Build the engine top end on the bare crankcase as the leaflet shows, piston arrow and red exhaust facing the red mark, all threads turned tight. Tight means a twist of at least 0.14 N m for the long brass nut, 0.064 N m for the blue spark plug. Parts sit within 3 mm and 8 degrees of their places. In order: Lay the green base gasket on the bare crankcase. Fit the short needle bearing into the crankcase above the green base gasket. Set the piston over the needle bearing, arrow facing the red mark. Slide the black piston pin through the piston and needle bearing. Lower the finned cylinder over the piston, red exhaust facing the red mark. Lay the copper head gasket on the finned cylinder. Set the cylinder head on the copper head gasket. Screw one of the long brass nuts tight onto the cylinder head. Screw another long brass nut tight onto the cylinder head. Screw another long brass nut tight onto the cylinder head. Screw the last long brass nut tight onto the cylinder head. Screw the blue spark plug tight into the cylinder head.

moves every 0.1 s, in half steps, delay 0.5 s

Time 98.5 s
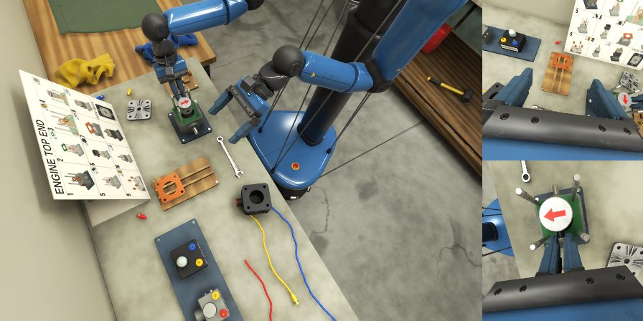C566 R455686388515594470411500454011e512633450 L492652340432559457446500584094e604647383

hold
hold
R500500500
hold
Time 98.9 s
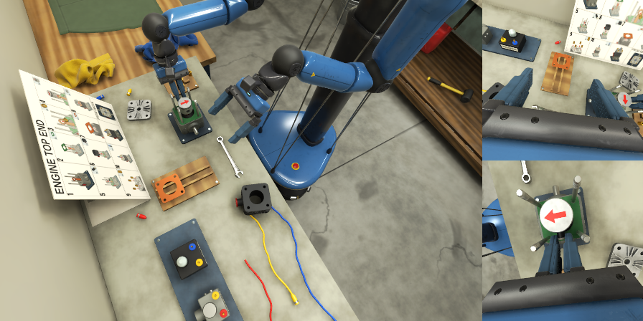C566 R455686388515594470411500454011e512633450 L492652340432559457446500584094e604647383

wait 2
R496500510
R491502518
R493502515
hold
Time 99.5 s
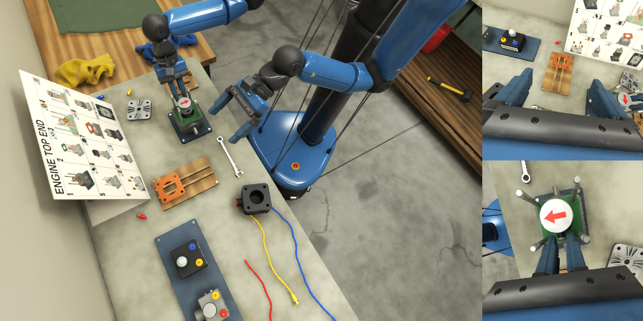C566 R455686388515594470411500454017e512633450 L492652340432559457446500584094e604647383

hold
hold
R500500500500500500490
hold
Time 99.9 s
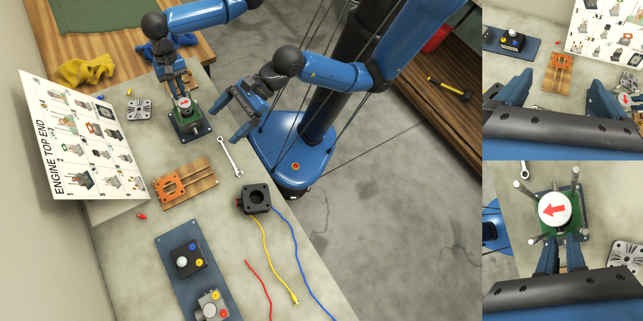C566 R454686390515594470411500454017e512633451 L492652340432559457446500584094e604647383

hold
hold
hold
hold
hold
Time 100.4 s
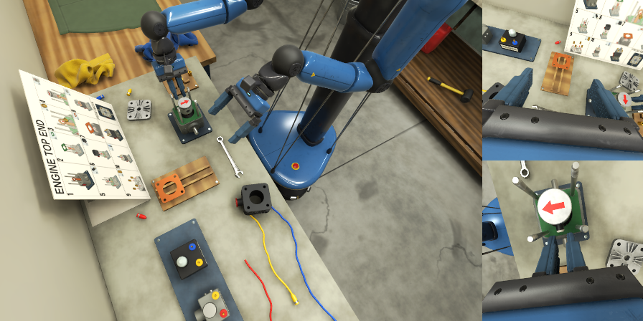C566 R454687390515594470411500454017e512633451 L492652340432559457446500584094e604647383

hold
R504498493
R507500488
R507500485
R506500487501502498500
R504498493
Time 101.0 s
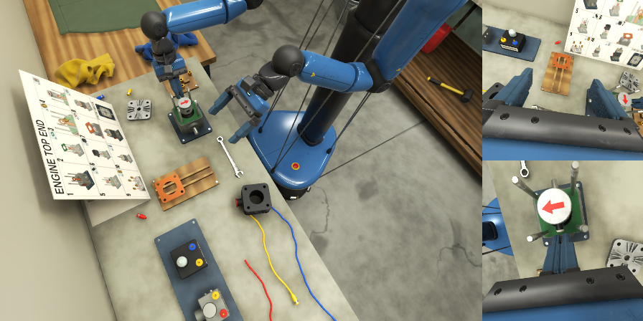C566 R454687390515594470411500454003e512633451 L492652340432559457446500584094e604647383

R501498498500500500500
hold
R502500501
R501500503 L501502498500496500500
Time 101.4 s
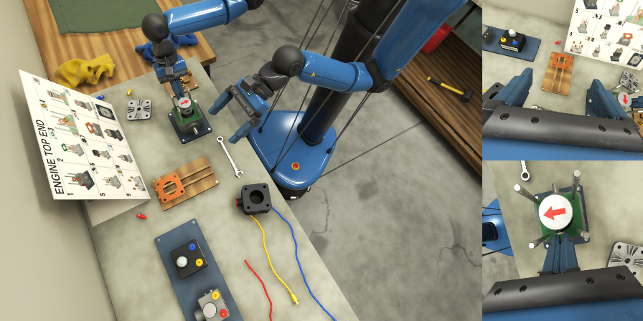C566 R455687387516594470411500454003e512633450 L492652340432559457446500584094e604647383

R493500519 L510512485503476495500
R491498537497506501500 L520522472508456491500
R514496546486526496500 L522528469511448490500
R540496549476544490500 L523528467511444490500
R551494546470552491500 L526528469510442492500
